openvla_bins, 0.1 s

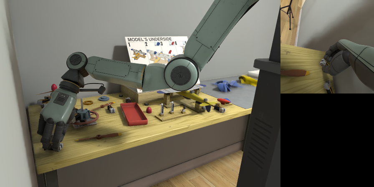R -268 153 676, -29 90 33, -11 31 -94, 27, tips 19 33 148, 31 79 150, 8 80 150, -14 48 80. Camera 1196, 2 -95 -31

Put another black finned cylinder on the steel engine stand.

127 130 129 128 128 128 60 128 128 128 128 128 128 128 128 128 128 128 128
